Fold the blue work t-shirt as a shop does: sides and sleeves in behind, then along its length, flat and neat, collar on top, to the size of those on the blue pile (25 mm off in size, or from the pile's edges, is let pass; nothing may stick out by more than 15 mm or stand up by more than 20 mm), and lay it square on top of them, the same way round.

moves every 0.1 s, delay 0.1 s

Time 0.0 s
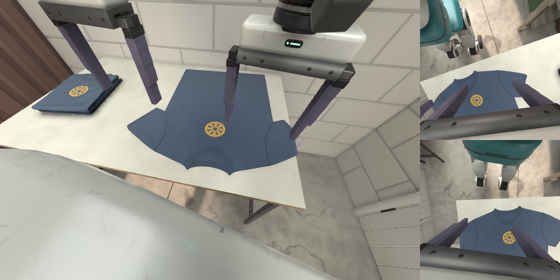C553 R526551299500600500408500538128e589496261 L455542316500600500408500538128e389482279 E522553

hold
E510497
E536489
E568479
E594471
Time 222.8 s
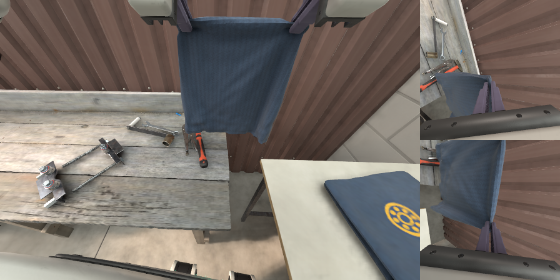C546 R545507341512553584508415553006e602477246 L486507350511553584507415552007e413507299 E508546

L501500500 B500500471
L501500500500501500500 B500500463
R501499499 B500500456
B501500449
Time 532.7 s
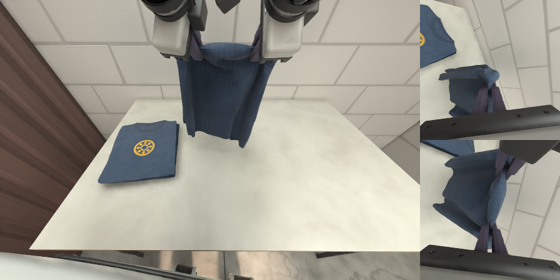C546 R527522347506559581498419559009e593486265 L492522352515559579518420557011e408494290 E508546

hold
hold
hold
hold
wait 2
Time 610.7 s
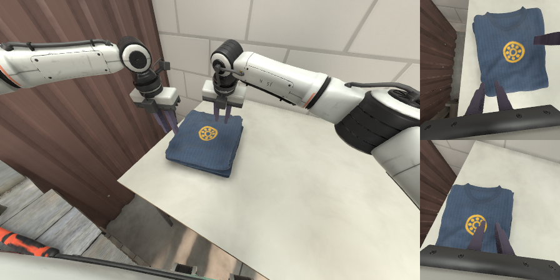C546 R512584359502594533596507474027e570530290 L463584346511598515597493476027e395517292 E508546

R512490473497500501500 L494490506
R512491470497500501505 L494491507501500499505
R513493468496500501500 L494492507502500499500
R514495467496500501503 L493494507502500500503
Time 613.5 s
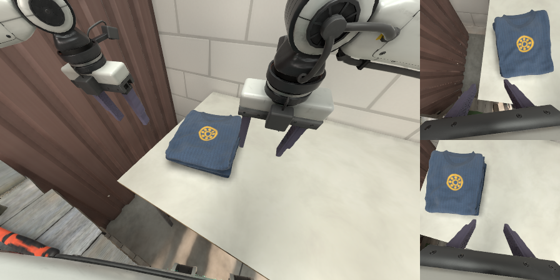C546 R531564306507598520594500467080e599511276 L438564335505598520597500477081e378514275 E508546

hold
hold
hold
hold
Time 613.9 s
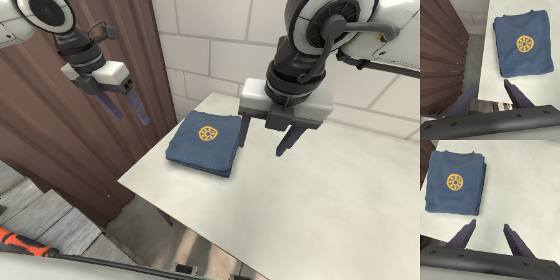C546 R531564306507598520594500467080e599511276 L439564335505598520597500477081e378514275 E508546

done
